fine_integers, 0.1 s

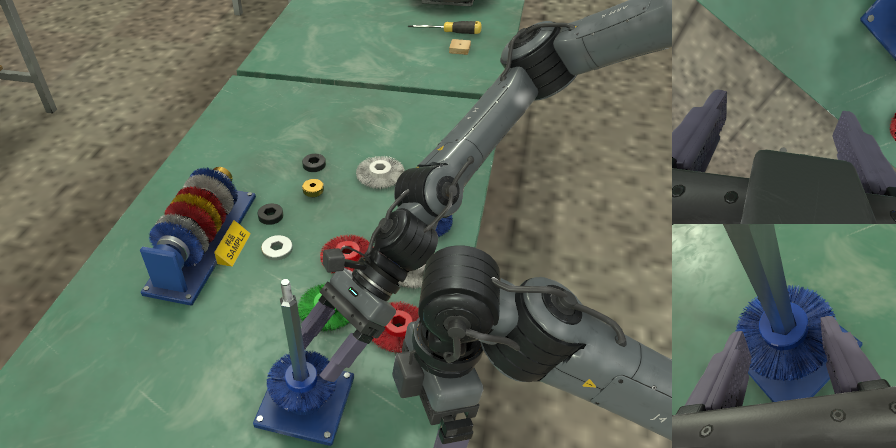R 629 -217 88, 73 32 -60, 40 -92 0, 61. L 537 -21 189, 12 0 -99, 0 -100 0, 94. Base. Camera 686 345 850, -13 -73 -67, -97 23 -6
62916,-21677,8823,-26061,-5376,-12983,6118,53663,-2103,18871,-31358,-7,-1898,9400,0,0,0

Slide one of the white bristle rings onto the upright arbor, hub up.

58669,-24334,9451,-25901,-5695,-12909,6418,53639,-2121,18856,-31352,-8,-1900,9400,-3,-2,0
